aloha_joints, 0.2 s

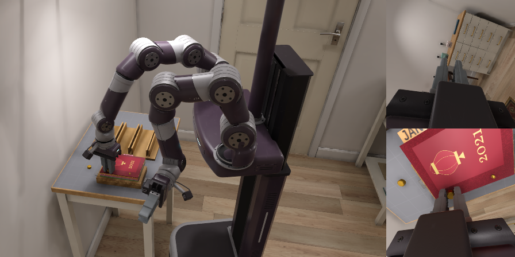R joints -24 51 19 79 0 31 144, 477 -7 65, 0 0 -100, -86 51 0, 15. L joints -11 21 68 104 72 -90 -70, 353 349 209, 48 88 -7, 8 -12 -99, 14. Torso joints 758. Base. Camera 355 991 1018, -15 -78 -61, -99 15 5
[-0.192, 0.368, 1.184, 1.819, 1.256, -1.571, -1.222, 0.15, -0.412, 0.891, 0.326, 1.383, 0.002, 0.542, 2.521, 0.16, 0.758, 0.000, 0.000, 0.000]

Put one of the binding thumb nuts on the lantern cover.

[-0.192, 0.367, 1.184, 1.819, 1.256, -1.571, -1.221, 0.15, -0.412, 0.893, 0.329, 1.379, 0.003, 0.542, 2.894, 0.26, 0.758, 0.000, 0.000, 0.000]
